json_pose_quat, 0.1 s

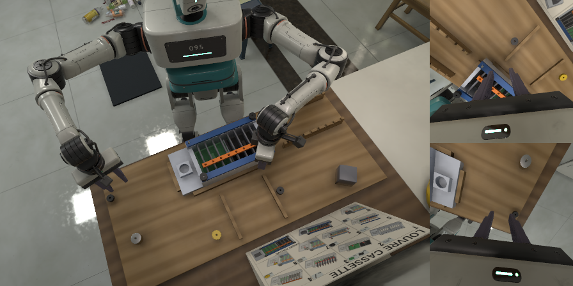R 534 -317 129, 0 1 -100, 51 -86 -1, 44. L 511 177 129, -2 0 -100, 93 -36 -1, 45. Base. Camera 869 39 1006, -45 -2 -89, 10 99 -7
{"right": {"position": [0.534, -0.317, 0.129], "rotation": [0.003, -0.964, -0.265, 0.001], "gripper": 0.044}, "left": {"position": [0.511, 0.177, 0.129], "rotation": [0.004, -0.824, -0.566, 0.007], "gripper": 0.045}, "base": [0.000, 0.000, 0.000]}

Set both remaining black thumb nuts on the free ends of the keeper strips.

{"right": {"position": [0.542, -0.350, 0.113], "rotation": [0.001, -0.892, -0.452, 0.000]}, "left": {"position": [0.556, 0.206, 0.113], "rotation": [0.003, -0.706, -0.709, 0.001]}}
